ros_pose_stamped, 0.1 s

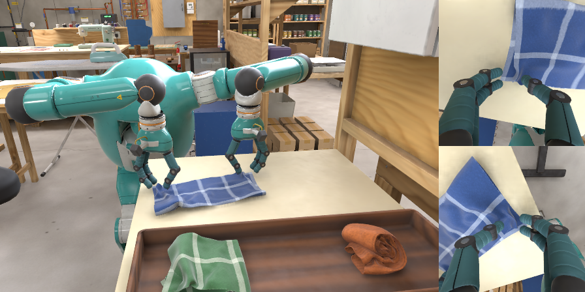R 507 51 828, 0 0 -100, -50 -86 0, 26, tips 0 -22 145, 12 21 146, -12 21 147. L 473 290 829, 0 0 -100, 18 -98 0, 31, tips 0 25 145, 12 -23 147, -12 -23 147. Base. Camera 1220 83 1219, -91 16 -39, 18 98 -1
right_pose: {position: {x: 0.5065, y: 0.0507, z: 0.8281}, orientation: {x: -0.966, y: 0.260, z: -0.001, w: 0.001}}
right_gripper: {position: 0.0260}
right_thumb: {thumb_x: 0.0000, thumb_y: -0.0221, thumb_z: 0.1454}
right_index: {index_x: 0.0115, index_y: 0.0211, index_z: 0.1465}
right_middle: {middle_x: -0.0115, middle_y: 0.0208, middle_z: 0.1467}
left_pose: {position: {x: 0.4728, y: 0.2896, z: 0.8294}, orientation: {x: -0.996, y: -0.088, z: 0.000, w: 0.000}}
left_gripper: {position: 0.0307}
left_thumb: {thumb_x: 0.0000, thumb_y: 0.0246, thumb_z: 0.1453}
left_index: {index_x: 0.0115, index_y: -0.0235, index_z: 0.1467}
left_middle: {middle_x: -0.0115, middle_y: -0.0229, middle_z: 0.1466}
base: {forward: 0.0000, left: 0.0000, turn_left: 0.000}

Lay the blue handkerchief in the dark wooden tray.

right_pose: {position: {x: 0.5065, y: 0.0507, z: 0.8341}, orientation: {x: -0.966, y: 0.260, z: -0.001, w: 0.001}}
right_gripper: {position: 0.0255}
right_thumb: {thumb_x: 0.0000, thumb_y: -0.0225, thumb_z: 0.1455}
right_index: {index_x: 0.0115, index_y: 0.0209, index_z: 0.1463}
right_middle: {middle_x: -0.0115, middle_y: 0.0211, middle_z: 0.1469}
left_pose: {position: {x: 0.4728, y: 0.2896, z: 0.8344}, orientation: {x: -0.996, y: -0.088, z: 0.000, w: 0.000}}
left_gripper: {position: 0.0302}
left_thumb: {thumb_x: 0.0000, thumb_y: 0.0248, thumb_z: 0.1454}
left_index: {index_x: 0.0115, index_y: -0.0237, index_z: 0.1469}
left_middle: {middle_x: -0.0115, middle_y: -0.0232, middle_z: 0.1471}
base: {forward: -0.0002, left: 0.0001, turn_left: 0.000}
